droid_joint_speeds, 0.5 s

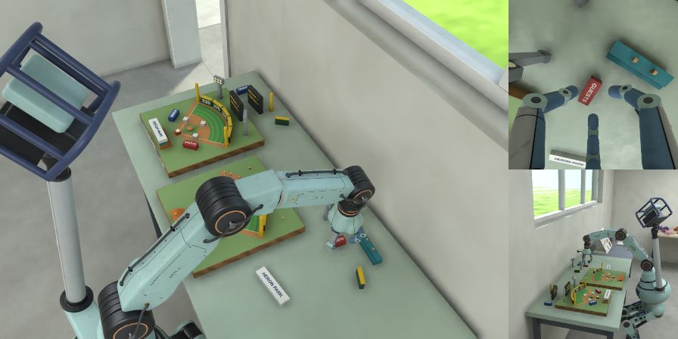R joints 16 28 69 7 71 89, 563 -136 46, 2 6 -100, -29 -95 -6, 52, tips 0 -34 147, 30 17 147, -30 17 146. Torso joints 109. Base. Camera -77 -582 1154, 41 54 -74, 79 -61 -1

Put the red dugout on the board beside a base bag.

[-0.01, 0.02, 0.04, 0.00, -0.07, -0.02, 0.63, 0.000, 0.000, 0.000, 0.000, 0.000, 0.000, 0.000, 0.000, 0.000, 0.000, 0.000, 0.000, 0.000]
